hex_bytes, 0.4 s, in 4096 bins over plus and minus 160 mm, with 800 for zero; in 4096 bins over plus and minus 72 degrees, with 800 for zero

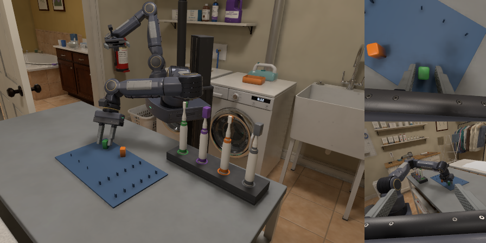R -364 168 1457, 41 7 -91, -91 8 -41, 110. L -295 469 857, -13 85 -50, -97 0 24, 36. Base. Camera 502, 1 40 92, 100 -3 0

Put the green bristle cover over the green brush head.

8008008008008008000008097E77FC800800800D7B800800800
